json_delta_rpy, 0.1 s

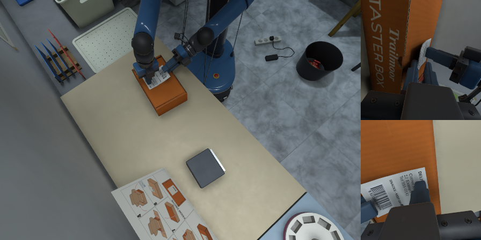R 620 3 853, 12 -6 -99, 89 -44 14, 0. L 534 46 861, 83 -42 -38, 34 -17 93, 14. Base. Camera 908 407 1617, -25 -22 -94, -53 84 -5

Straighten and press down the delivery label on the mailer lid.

{"right": {"position": {"x": 0.1, "y": 0.1, "z": 1.0}}, "left": {"position": {"x": -14.8, "y": 6.8, "z": 2.4}, "rotation": {"roll": 0.2, "pitch": 1.3, "yaw": 0.0}, "grip": 0.43}}
